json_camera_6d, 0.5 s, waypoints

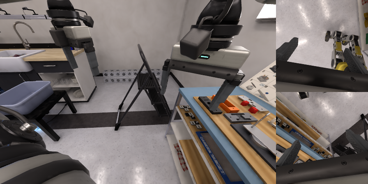R 126 12 240, 0 81 59, -86 -30 41, 110. L -190 -84 324, 0 81 59, 86 30 -41, 110. Base. Head 30 36. Camera 452, 0 -81 -59
{"right": {"position": [0.126, 0.012, 0.240], "rotation": [-0.503, 0.512, -0.697, -0.864, -0.298, 0.405], "gripper": 0.110}, "left": {"position": [-0.190, -0.084, 0.324], "rotation": [0.502, -0.512, 0.697, 0.865, 0.297, -0.405], "gripper": 0.110}, "base": [0.000, 0.000, 0.000], "head": [0.527, 0.634]}

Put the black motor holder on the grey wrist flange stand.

{"right": {"position": [0.127, 0.011, 0.242], "rotation": [-0.503, 0.509, -0.698, -0.864, -0.299, 0.405], "gripper": 0.110}, "left": {"position": [-0.189, -0.084, 0.326], "rotation": [0.502, -0.510, 0.698, 0.865, 0.297, -0.405], "gripper": 0.110}, "base": [0.101, 0.000, 0.000], "head": [0.527, 0.634]}
